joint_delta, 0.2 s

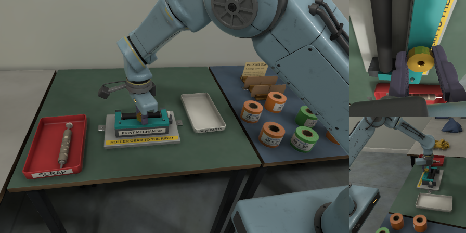R joints -61 49 -26 88 10 57 83, 465 411 79, 0 0 -100, -95 -31 0, 28. Torso joints 504. Camera -63 432 510, 75 -18 -64, -18 -98 7

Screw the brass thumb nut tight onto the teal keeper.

R456516420512574520718490
